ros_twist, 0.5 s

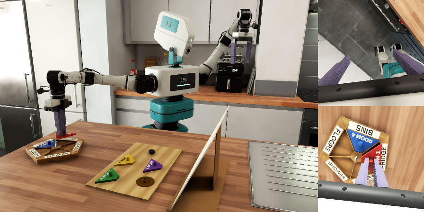R 110 -725 78, 0 0 -100, -58 81 0, 14. L 363 250 376, 0 0 -100, 0 -100 0, 128. Base. Camera 1263 -991 488, -78 57 -25, 59 81 0

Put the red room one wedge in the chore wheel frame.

right_twist: {linear: {x: 0.002, y: 0.000, z: -0.020}, angular: {x: 0.07, y: 0.06, z: -0.01}}
right_gripper: {position: 0.000}
left_twist: {linear: {x: 0.000, y: 0.000, z: 0.000}, angular: {x: 0.00, y: 0.00, z: 0.00}}
left_gripper: {position: 0.128}
cmd_vel: {linear: {x: 0.000, y: 0.000}, angular: {z: 0.000}}
